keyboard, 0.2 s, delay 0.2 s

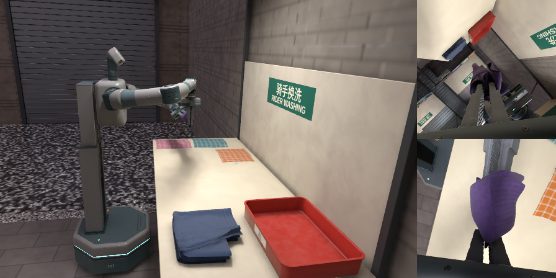R -107 468 1902, 0 100 0, 93 0 37, 9. L -144 440 1997, 37 0 -93, 77 -56 30, 13. Base. Camera 775, 1 29 96, 100 -4 0

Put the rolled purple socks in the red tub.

R> d3 s7 x2
